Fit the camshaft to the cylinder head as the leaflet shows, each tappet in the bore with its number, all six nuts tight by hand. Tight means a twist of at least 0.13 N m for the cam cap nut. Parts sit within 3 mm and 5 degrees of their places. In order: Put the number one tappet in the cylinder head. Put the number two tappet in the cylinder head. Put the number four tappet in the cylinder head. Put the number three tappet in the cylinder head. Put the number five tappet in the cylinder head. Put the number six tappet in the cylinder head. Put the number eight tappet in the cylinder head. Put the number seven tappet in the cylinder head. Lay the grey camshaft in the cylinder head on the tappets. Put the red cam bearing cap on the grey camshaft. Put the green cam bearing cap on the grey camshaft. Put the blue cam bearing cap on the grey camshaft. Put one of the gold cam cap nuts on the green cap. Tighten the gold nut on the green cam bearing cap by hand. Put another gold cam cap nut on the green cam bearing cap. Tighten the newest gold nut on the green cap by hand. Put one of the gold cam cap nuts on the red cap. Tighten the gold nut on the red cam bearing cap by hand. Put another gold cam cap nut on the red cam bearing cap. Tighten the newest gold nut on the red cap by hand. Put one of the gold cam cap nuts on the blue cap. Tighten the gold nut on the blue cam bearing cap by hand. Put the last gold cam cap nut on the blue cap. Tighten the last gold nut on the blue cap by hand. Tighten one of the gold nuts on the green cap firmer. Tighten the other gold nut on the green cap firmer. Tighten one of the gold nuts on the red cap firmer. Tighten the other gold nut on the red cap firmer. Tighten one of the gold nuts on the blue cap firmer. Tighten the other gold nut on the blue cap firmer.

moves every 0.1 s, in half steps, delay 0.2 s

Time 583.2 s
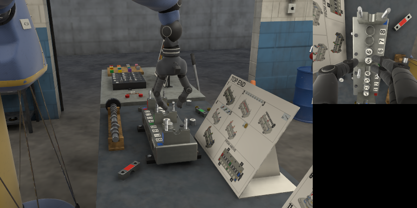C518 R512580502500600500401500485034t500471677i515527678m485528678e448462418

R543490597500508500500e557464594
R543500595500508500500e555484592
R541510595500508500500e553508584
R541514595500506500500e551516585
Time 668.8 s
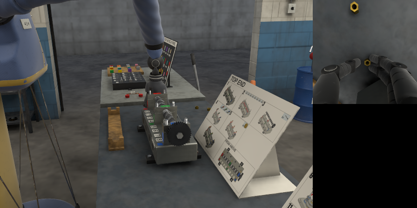C518 R496622578499600500587500450024t500476676i515522678m485523678e483467494

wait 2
R500498500t500505500i500496500m500495500
hold
Rt500505500i500496500
R498498502t500505500i500495500m500495500
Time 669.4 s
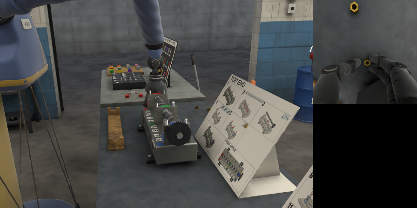C518 R496622578500600500587500450020t500478677i515521678m485521678e483467493

Rt500505500m500495500
Ri500495500
Ri500499500m500499500
Rt500504498i500497499m500497499
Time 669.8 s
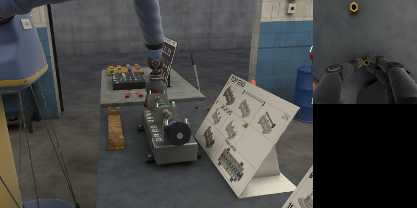C518 R496622578500600500587500450009t500484677i515516678m485515678e483467493

Rt500507497i500496498m500495498
Ri500495498
Rt500506498i500495498m500495498
hold
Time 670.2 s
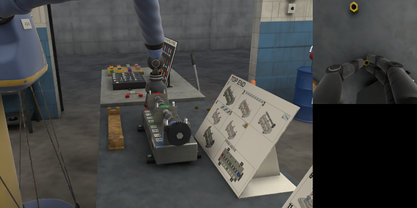C518 R496623578500600500587500450005t500486676i515514677m485514678e483467493

Rm500495498
hold
hold
R498478502
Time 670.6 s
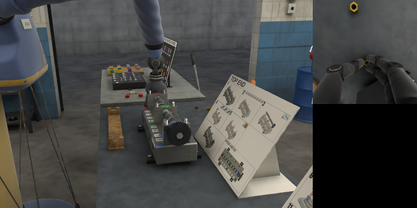C518 R496623578500600500587500450004t500487676i515513677m485513677e483467493

R498454502
R498426502
R494408500500500500500
R498396500
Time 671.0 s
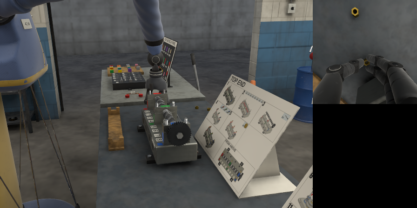C518 R496617578500600500587500450004t500487676i515513677m485513677e482464492

R498392496e477430479
R498394488e473426471
R497396474
R499408450500502500500
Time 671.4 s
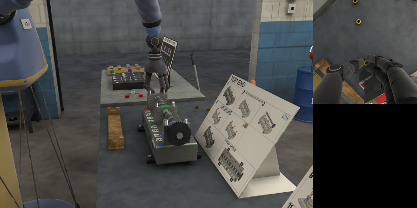C518 R496595577500600500587500450004t500487676i515513677m485513677e478450488

R498424430500504500500
R497448410
R497468400498504502500
R497484396498504502500e463492413
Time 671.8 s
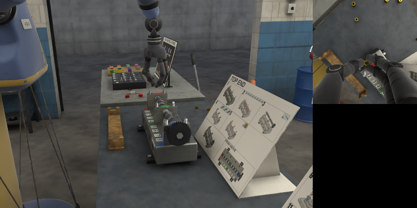C518 R496577565501600501586500448004t500487676i515513677m485513677e471437474

R497492396498504502500e461496415
R497496396498504500500e459502413
R497498396498504500500e457512405
R499496396498504500500e459540397
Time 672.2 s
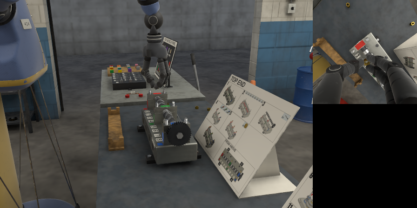C518 R496574543500600501584500446004t500487676i515513677m485513677e462434455

R499496398498504500500e457546401
R497500410e460532421
R498502430498502500500e466518445
R499508456498502500500e481522465
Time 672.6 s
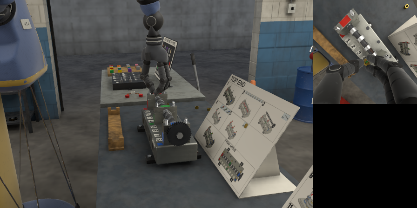C518 R496574520500600501583500444004t500487676i515513677m485513677e453440434

R497514478e493530476
R498510492
hold
hold
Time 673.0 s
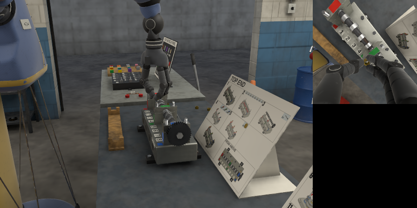C518 R496577512500600501582500443004t500487676i515513677m485513677e448444425

hold
R498498502
R498502502
R498506502
R496508502
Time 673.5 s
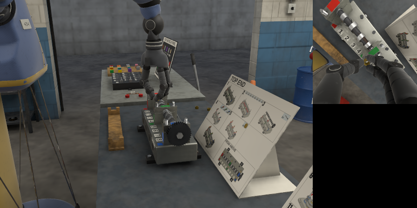C518 R496577511500600500582500443004t500487676i515513677m485513677e448445424

R496508502
R498508502
R498508502
R498508502
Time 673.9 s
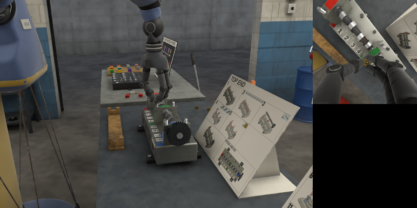C518 R496580511500600500582500443004t500487676i515513677m485513677e448446425

R498508502
R498508502
R498508502
R496508502
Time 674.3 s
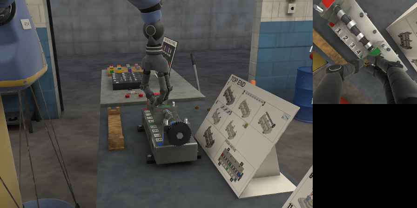C518 R496582511500600500582500443004t500487676i515513677m485513677e449448425

R496506502
R496506502
R498496502
hold
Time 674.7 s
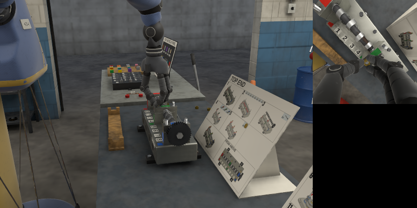C518 R496583511500600500582500443003t500487675i515513677m485513677e450449425

hold
hold
hold
R498496502500540500500
R500494504500580500500
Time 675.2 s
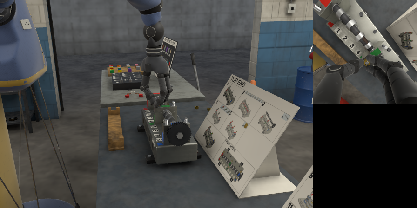C518 R496583511500600500582500443004t500487676i515513677m485513677e449449425

R500494504500598500500e502516494
R500494504500600500500
R500494502500598500500
R500494502500598500500e500518492
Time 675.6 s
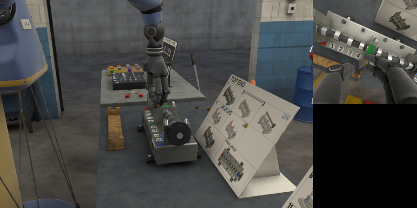C518 R497583512500600500540500408004t500487676i515513677m485513677e450451424

R500494500500598500500
R498494500500598500500e500518492
R498494500502600500500e498514492
R498494498502600500500t500507497m500496499
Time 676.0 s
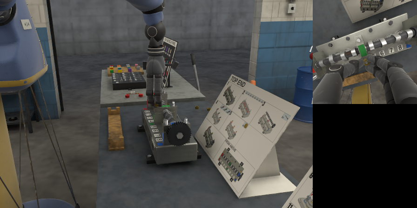C518 R497583512500600500469500405004t500487676i515513677m485513677e450454423

R498494498500598500500
R498496498500598500500e500516494
R496496500500600500500
R496494498500600500500
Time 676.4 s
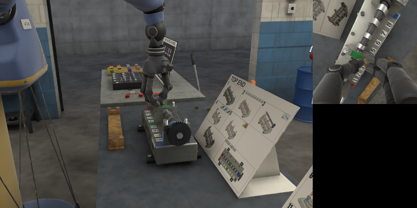C518 R498583511500600500414500449004t500486676i515512677m485512677e450458421

R496496498500598502500e498518490
R496496498500598502500
R494494498500598500500e496512490
R494494498500598500500
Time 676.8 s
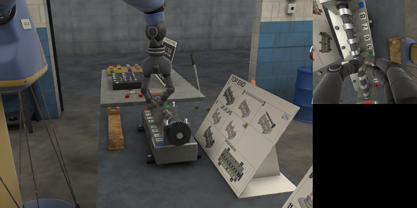C518 R498583511500600500402500519004t500486676i515512677m485512677e450460420

R494494498502598500500
R492496500502600500500e496514492
R492494500500600500500e498510494
R492494502500598502500e500512496
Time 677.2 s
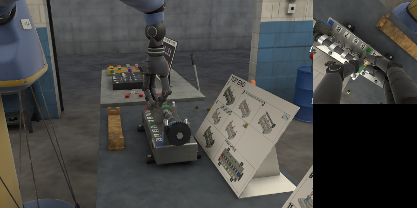C518 R498583510500600500439500580004t500486676i515512677m485512678e449464419

R492496502502598502500e498516494
R492494502500598500500e498512494
R492494502500598500500e498514494
R494496504502598500500e498518494
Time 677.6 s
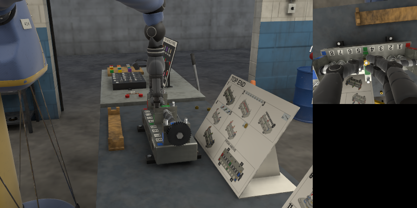C518 R497583510500600500508500600004t500486676i515512677m485512678e449465418

R494496504502598500500
R494494504500598500500e500514496
R494494506500600500500
R496494506502600500500e498510496
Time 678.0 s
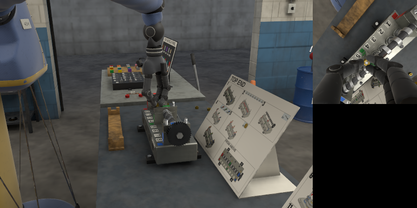C518 R496583510500600500572500570004t500487676i515513677m485513678e449468417

R498496506502598500500i500496499m500494497
R498494504502576500500t500503499i500498500m500497499e498502498
R500492502500538500500t500501500i500501500m500501500
Rt500499500i500502500m500502500e498488500
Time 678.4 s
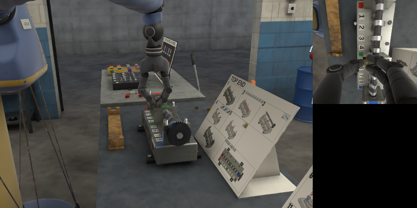C518 R496583511500600500600500506004t500487676i515513677m485513678e449470417

R498494502t500498499i500503499m500503500
R498494502500500500500t500497499i500504500m500504500
Rt500496500i500504500m500504500
Rt500496500m500504500
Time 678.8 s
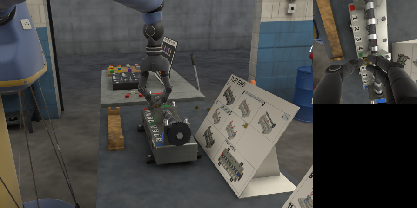C518 R496582511500600500600500497008t500485676i515515677m485515678e449468418

R498498502500478500500
R498498500500442500500t500498500
R498498500500414498500i500501501e496494498
R498498500498404498500t500499501
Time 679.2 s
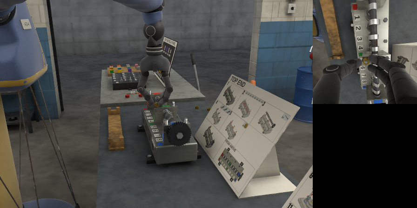C518 R496582511500600500600500508016t500481676i515518677m485519678e449468418

R498496500498402500500e500490502
R500496500498400500500
R500496500500400500500e498488502
R500498500500400500500
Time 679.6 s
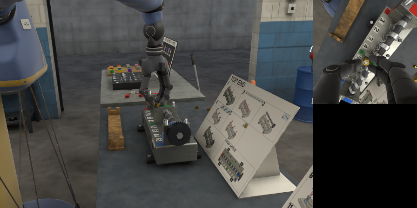C518 R496582510500600500571500570018t500479677i515519678m485519678e449466418

R500496502500400498500
R500498502498402498500e500494502
R500498502498402498500
R500496504498400500500e502488506
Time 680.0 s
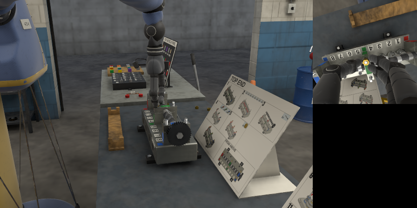C518 R497582510500600501506499600018t500479677i515519678m485519678e449464418

R500496504498400500500
R500496504498400500500e502490504
R498498504500402500500
R498496504500402498500e498488502
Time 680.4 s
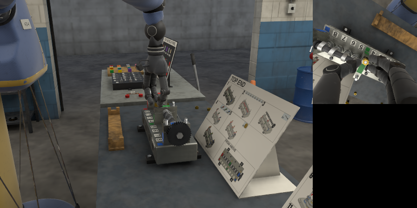C518 R497582510500600500437500578018t500479677i515519678m485519678e449461420

R498498504500400498500
R498496504498400498500e500488504
R498498504498400500500
R498496504498400500500e500486504
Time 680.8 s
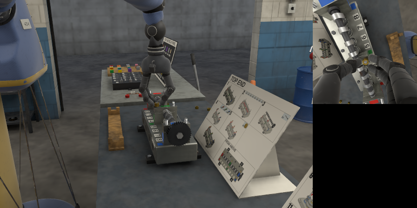C518 R497582511500600500401500516018t500479677i515519678m485519678e449458421

R498496506500400500500
R496496504500402498500e498486504
R494498502500402498500
R496496504500400498500
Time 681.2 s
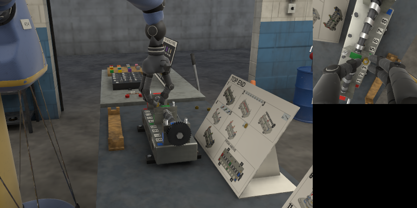C518 R498582511500600500416500446018t500479677i515519678m485519678e450455422

R496496504498400500500e500486504
R496496504498402500500
R494496504498402500500e500484506
R494498502500400500500
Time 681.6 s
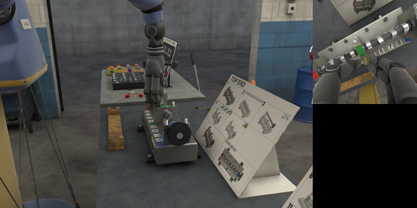C518 R497582511500600500473500404018t500479677i515519678m485519678e450452424

R494496500500400498500e496486504
R494498500500408498500t500505500i500495500m500496500
R496498502500440500500
R498500502t500506500i500494500m500496501e502518492
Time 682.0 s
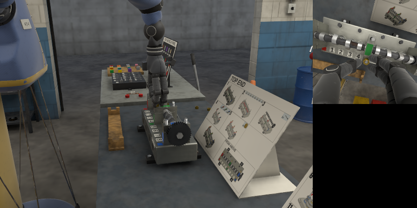C518 R496582511500600500544500410018t500479677i515519678m485519678e449448425

R498500502i500499500m500496501
Rt500502499i500498499m500499500
Rt500504498i500496498m500498498
hold
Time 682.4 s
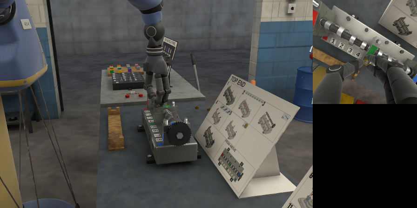C518 R496583511500600500559500419008t500485677i515515679m485515679e450449425

R498496502500506500500
R498496502500540500500
R500496504500578500500t500504498i500495498m500497499
R500498502500598500500t500505498i500495498e502518494
R500498502500600500500t500506498i500494498m500496499
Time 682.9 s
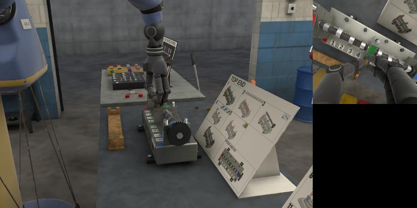C518 R496583512500600500549500413006t500486676i515514678m485515677e450450425

R500496502500600500500
R500496500500600500500e500520492
R498496498500600500500i500494498
R498498498500600500500e500518492
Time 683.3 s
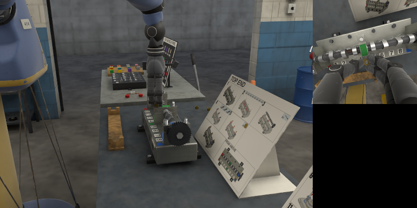C518 R497583512500600500479500402004t500487676i515513678m485513677e450453423

R498498498500600500500
R498496498500600500500e500518492
R498498498500602500500
R496498498502602500500e498516494
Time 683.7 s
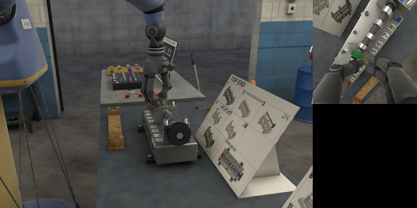C518 R498583511500600500419500441004t500486676i515513678m485513677e450456422

R496498498502600500500
R494496498500600502500
R494498498500600502500e500518494
R494498498500600500500t500508497i500496499m500499500
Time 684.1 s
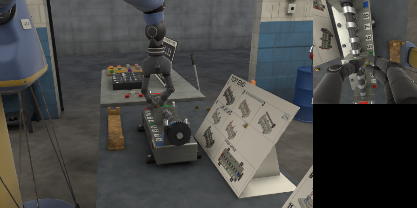C518 R498583511501600500401501511004t500486676i515512677m485512677e449459420

R494498500500600500500
R494498500502598500500e498516494
R494498500502596500500
R492498500502596500500
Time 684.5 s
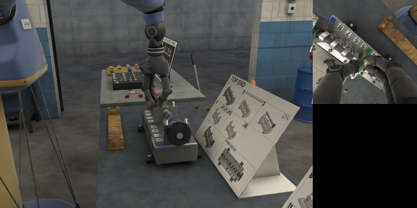C518 R498583510501600500434501575004t500486676i515512678m485513677e449463419

R492498502500596502500e500518494
R492498502500596502500t500506497i500497498m500499500e500512496
R494498504500596500500m500499500e500514496
R494498504502594500500t500505498
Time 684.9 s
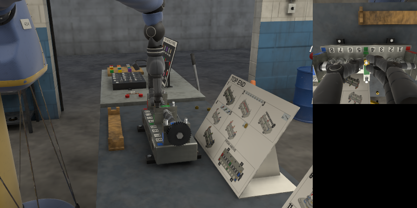C518 R497583510500600500499500600004t500487676i515512678m485513677e449465418

R494498504502594500500t500506498i500496499e498510496
R494498504502596500500t500507497m500498499
R496498506500596500500i500495498m500497499
R496498506500596502500t500507497i500494498e502512498
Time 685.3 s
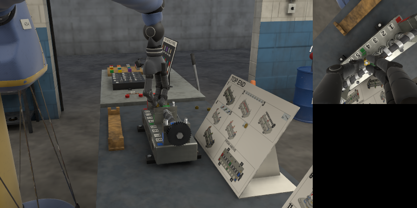C518 R496583510500600500563500577004t500487676i515513677m485513678e449467417

R498498506502596500500
R498496504502590500500t500505498i500496499
R498496502500556500500t500502499i500499500m500499500e498500496
R500494502500520500500t500499500i500501500m500501500
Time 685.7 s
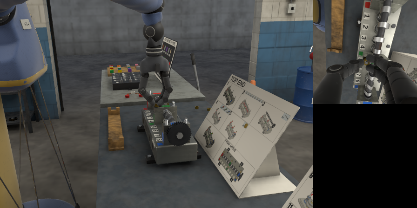C518 R496583511500600500598500517003t500487676i515512678m485513677e449469417

Rt500498500i500502500m500503500e498488500
Rt500497500i500504500m500504500
Rt500496500i500505500m500505500
Rm500503500
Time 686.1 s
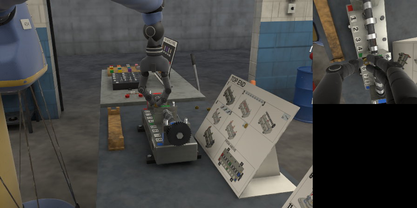C518 R496583511500600500600500492006t500485676i515513678m485514677e449468418

Rt500497500i500503500
Rt500498500i500502500
R498496502500480500500t500498500m500501500
R498496500498442500500i500501500
